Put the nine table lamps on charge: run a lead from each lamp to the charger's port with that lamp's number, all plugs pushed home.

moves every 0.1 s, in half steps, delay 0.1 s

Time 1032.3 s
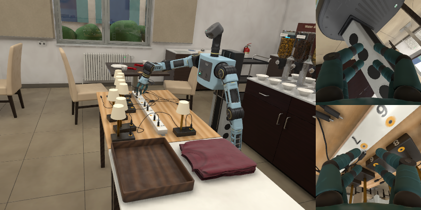C521 R475640688478597508453497412026t518479631i519521631m481521631r481479631e526596749 L647748636488563577422447532017t519517631i519483631m481484631r481517631e640638598

R496484514481516459500
R495486520479520461500
R491486525478524465500
R488486529478526467500
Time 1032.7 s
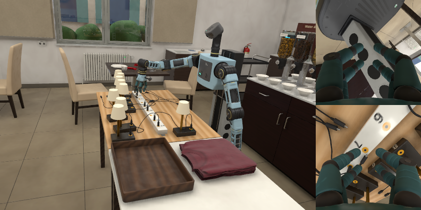C521 R475637689497600500447498415026t518479631i519521631m481521631r481479631e525595747 L647748636488563577422447532017t519517631i519483631m481484631r481517631e640638598

R484486528478528469500
R483488526478530469500
R481490522477532473500
R481494520477534475500
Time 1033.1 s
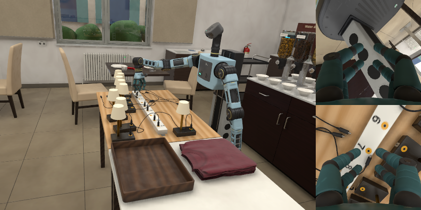C521 R473635694516597484433499426026t518479631i519521631m481521631r481479631e525594747 L647748636488563577422447532017t519517631i519483631m481484631r481517631e640638598

R484502516477534477500
R486512514477536479500
R486524512478534483500
R488536513479532487500
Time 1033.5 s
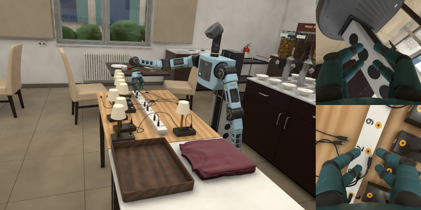C521 R470636696524592468420500440026t518479631i519521631m481521631r481479631e525595747 L647748636488563577422447532017t519517631i519483631m481484631r481517631e640638598

R489544511485526490500
R491548511489522493500
R493536507492514497500
R498520504496508499500
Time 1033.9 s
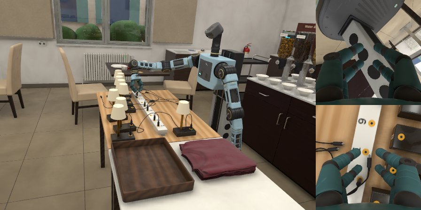C521 R468642697524587457412501452026t518479631i519521631m481521631r481479631e526598748 L647748636488563577422447532017t519517631i519483631m481484631r481517631e640638598

hold
R502500502
hold
hold
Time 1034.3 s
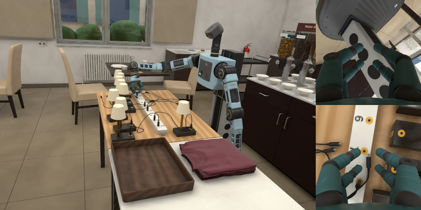C521 R468644697523587456411500454026t518479631i519521631m481521631r481479631e527599748 L647748636488563577422447532017t519517631i519483631m481484631r481517631e640638598

R502516500
R504532501
R504542501500498500500
R502540502
R502532502
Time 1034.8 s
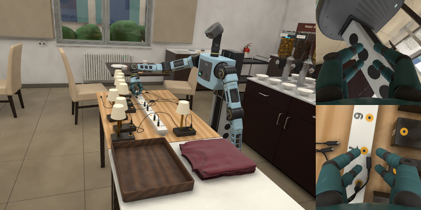C521 R468648697523587456411500454026t518479631i519521631m481521631r481479631e527600748 L647748636488563577422447532017t519517631i519483631m481484631r481517631e640638598

R502526502
hold
hold
Rt500506500i500495500m500494500r500504501
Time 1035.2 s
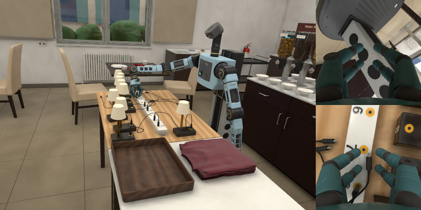C521 R468652697523587456412500453026t518479631i519521631m481521631r481480631e527601747 L647748636488563577422447532017t519517631i519483631m481484631r481517631e640638598

Rr500503501
Rt500506500r500503501
Rt500506500i500495500m500494500r500504500
Rt500506500i500495500m500494500r500505500
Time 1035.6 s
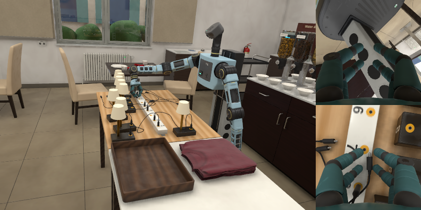C521 R468652698524587456412501453015t518485631i519516631m481515631r481481631e527601746 L647748636488563577422447532017t519517631i519483631m481484631r481517631e640638598

Rt500506500i500495500m500494500
Rt500506500i500495500m500494500
Rt500506500i500495500m500494500r500505500
Ri500495500m500494500
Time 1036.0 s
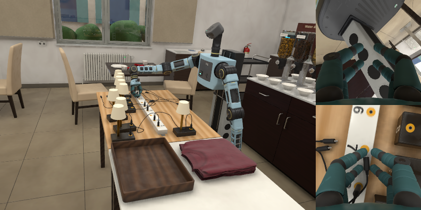C521 R468652698524587456412501453002t518493631i519511631m481509632r481481631e527601746 L647748636488563577422447532017t519517631i519483631m481484631r481517631e640638598

Ri500495500m500499500r500501500
R500502500t500495499i500501500m500503499r500510499
R500490500t500495499m500504498r500512499
R500474500r500514499
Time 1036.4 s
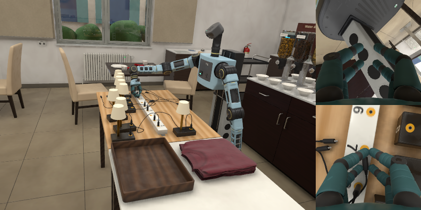C521 R468652698524587457412501453000t518492631i519509631m481509632r481483632e527601747 L647748636488563577422447532017t519517631i519483631m481484631r481517631e640638598

R500452500m500501499r500512498
R502446500
R504460501
Rm500495498
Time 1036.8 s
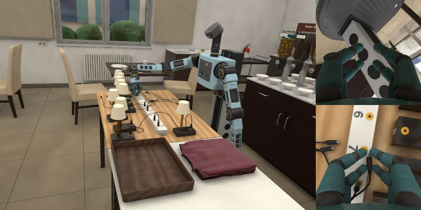C521 R468646697523587456412500453004t518490631i519510631m481515632r481491632e527600748 L647748636488563577422447532017t519517631i519483631m481484631r481517631e640638598

Rm500493498
Rm500492498
Rm500492498
Rm500491498r500505497
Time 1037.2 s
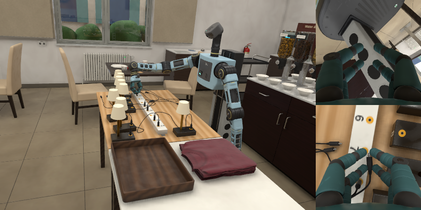C521 R468644697523587456412500453004t518490631i519510631m481515632r481491632e527599748 L647748636488563577422447532017t519517631i519483631m481484631r481517631e640638598

R506486499498502500500m500490497
R512462498496506498500m500490497e501494522
R528440506494508497500m500490497
R547424526494508497500m500490497
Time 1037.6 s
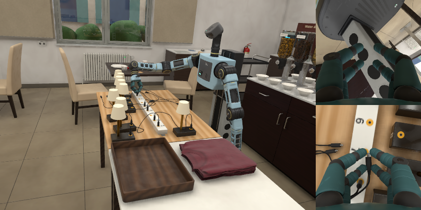C521 R468641697523586455411500455004t518490631i519510631m481512632r481489632e527599750 L647748636488563577422447532017t519517631i519483631m481484631r481517631e640638598

R568430551494504497500r500508496
R583446575m500490496
R593466593498500498500m500490496
R598482601r500509496
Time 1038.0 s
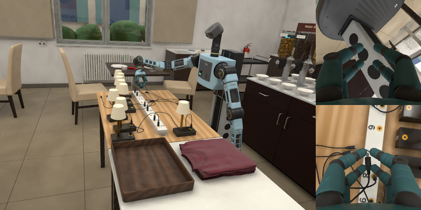C521 R480631707522585452409499458004t518490631i519510631m481511632r481488632e534602768 L647748636488563577422447532017t519517631i519483631m481484631r481517631e640638597

R597498605m500490496
R597514605m500489496r500510496
R585542594501500496500m500489495e588472602
R567574575501502496500
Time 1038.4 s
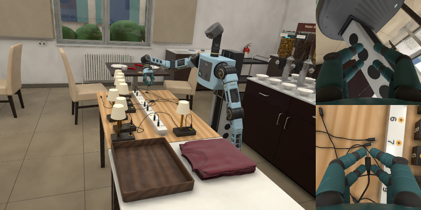C521 R495632723521585452409499458004t518490631i519510631m481511632r481488631e548600787 L647748636488563577422447532017t519517631i519483631m481484631r481517631e640638597

R546598550499504496500m500489495r500511495
R526606530m500489495
R514598516
R507584507r500512495
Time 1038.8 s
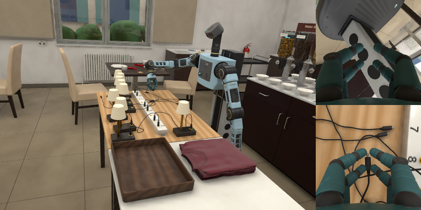C521 R500648729522584451408500460004t518490631i519510631m481511631r481488631e555600793 L647748636488563577422447532017t519517631i519483631m481484631r481517631e640638598

R511566491m500488495
R520546466
R527532451r500513495
R527520447
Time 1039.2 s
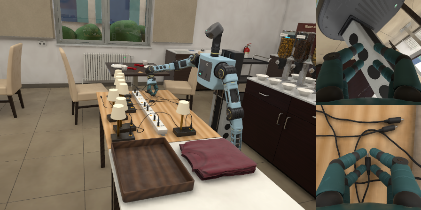C521 R503657725522584451409500460004t518490631i519510631m481511631r481488631e556603792 L647748636488563576422447532017t519517631i519483631m481484631r481517631e640638598

R521512460t500489500i500511500m500500496r500501496
R513506476m500502496r500499496
Rm500503496r500498497
Rm500503498r500497499
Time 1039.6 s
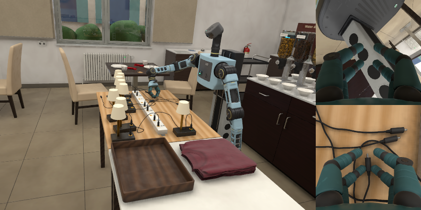C521 R505659720522584451408500460023t518480631i519519631m481513628r481487628e555605791 L647748636488563577422447532017t519517631i519483631m481484631r481517631e640638598

Rm500505501r500495501
Rm500506503r500493502
R502498500494500499500m500505503r500494503
R499498504487500494500m500504502r500496502
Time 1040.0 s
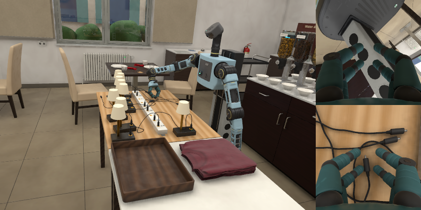C521 R505659720522584450408500460026t518479631i519521631m481519630r481481630e555605791 L647748636488563577422447532017t519517631i519483631m481484631r481517631e640638598

R499498506477500489500
R497498508468498486500
R497500510460498483500t500502500i500496499m500498500r500503500
R494500511456498480500t500505499i500491497m500493498r500508498
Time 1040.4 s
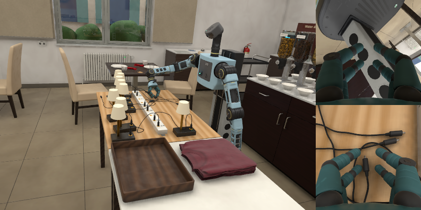C521 R505658721527576441409500459026t518479631i519521631m481521631r481479631e556606791 L647748636488563577422447532017t519517631i519483631m481484631r481517631e640638598

R494502511454498480500t500501500i500497500m500498500r500502500
R494502511452498480500t500504499i500494498m500494498r500506498
R495502509454496480500t500501500i500500501m500500501r500501500
R495502507458496480500t500504499i500495499m500495499r500506499
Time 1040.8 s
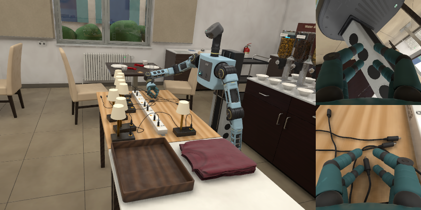C521 R504658723536552423409500458015t518483630i519514630m481515630r481485630e555612786 L647748636488563576422447532017t519517631i519483631m481484631r481517631e640638598

R497502506466498483500t500499501i500504501m500503501r500497501
R497502506472498486500i500504501m500503501
R499502504479498491500r500495501
hold
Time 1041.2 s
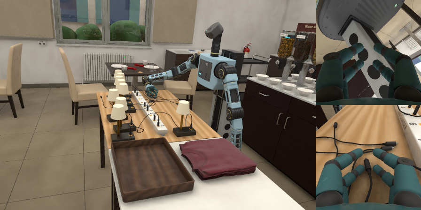C521 R503658724541535416410500456018t518483631i519517631m481517631r481483631e553617780 L647748636488563577422447532017t519517631i519483631m481484631r481517631e640638598

hold
hold
hold
hold
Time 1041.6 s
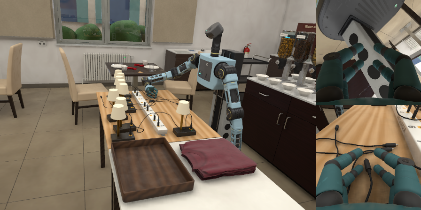C521 R503658723541532415410499456019t518482631i519518631m481518631r481482631e553617779 L647748636488563577422447532017t519517631i519483631m481484631r481517631e640638598

R502498500506494503500
R502496500511488506500
R502492498517480508500
R502492498519478511500
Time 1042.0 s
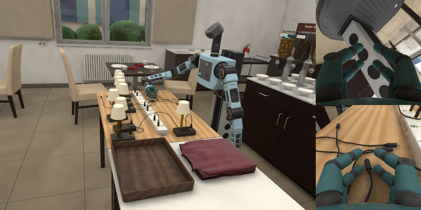C521 R503658724545537419413499451019t518482631i519518631m481518631r481482631e551616779 L647748636488563577422447532017t519517631i519483631m481484631r481517631e640638598

R502492498517478510500
R502494498515482510500
R502498498
R504504499506492503500
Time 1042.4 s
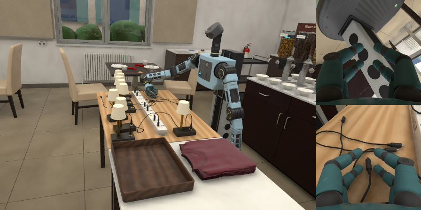C521 R503658723551546427418500443019t518482631i519518631m481518631r481482631e549615778 L647748636488563577422447532017t519517631i519483631m481484631r481517631e640638598

hold
hold
hold
Rt500505500i500496500m500496500r500504500
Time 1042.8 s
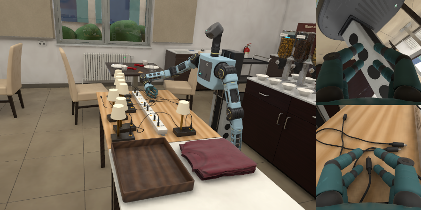C521 R504658723552547429419500441019t518482631i519518631m481518631r481482631e548615777 L647748636488563577422447532017t519517631i519483631m481484631r481517631e640638598

hold
Rt500505500i500496500m500496500r500504500
Rt500505500i500496500m500496500r500504500
Rt500505500i500496500m500496500r500504500
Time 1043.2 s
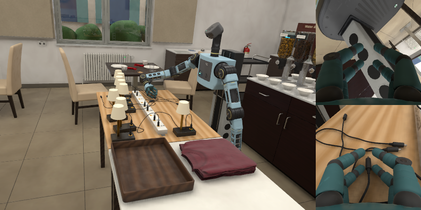C521 R504658723552547429419500441010t518488631i519514631m481514631r481485631e548615777 L647748636488563577422447532017t519517631i519483631m481484631r481517631e640638598

Rt500505500i500496500m500495500r500504500
Rt500505500i500496500m500501500r500499500
Rt500505500i500496500m500501500r500499500
R502498500t500497500i500500501m500497499r500504499
